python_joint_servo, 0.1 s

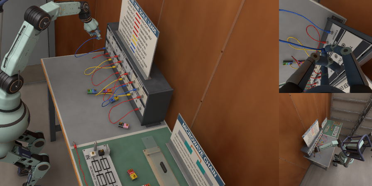R joints -35 18 80 -27 53 55, 539 284 209, 46 -2 -89, 88 -14 46, 17, tips 0 28 100, 10 1 142, -11 2 142. Torso joints 218. Base. Camera -18 -1400 1418, 36 64 -68, 92 -36 16
arm.servo_j([-0.615, 0.322, 1.402, -0.476, 0.930, 0.956])
arm.gripper.move(0.017)
arm.move_thumb(0.000, 0.028, 0.100)
arm.move_index(0.010, 0.001, 0.142)
arm.move_middle(-0.011, 0.002, 0.142)
torso.move(0.218)
base.move(0.000, 0.000, 0.000)

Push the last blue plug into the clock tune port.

arm.servo_j([-0.597, 0.387, 1.323, -0.472, 0.903, 0.839])
arm.gripper.move(0.014)
arm.move_thumb(0.000, 0.028, 0.101)
arm.move_index(-0.009, -0.001, 0.131)
arm.move_middle(0.008, -0.001, 0.131)
